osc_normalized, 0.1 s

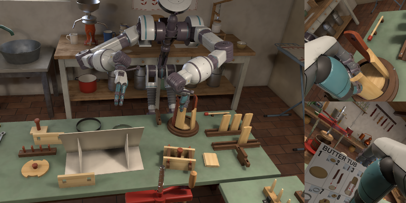R 777 -431 312, 39 -13 -91, 90 -15 40, 119, tips 21 -14 152, 30 130 154, 6 130 155. L 709 -42 192, 4 -2 -100, 80 -60 4, 8, tips 22 -42 153, 33 -70 155, 9 -71 154. Base. Camera 2053 -515 1121, -83 17 -54, 17 98 5

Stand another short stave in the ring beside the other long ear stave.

[0.000, 0.000, 0.000, 0.000, 0.000, 0.000, -1.00, 0.000, 0.000, 0.000, 0.000, 0.000, 0.000, 0.000, 0.000, 0.000, -0.012, -0.008, -0.009, 0.007, 0.008, -0.040, 1.00, 0.000, 0.000, 0.000, 0.000, 0.000, 0.000, 0.000, 0.000, 0.000, 0.000, 0.000, 0.000]
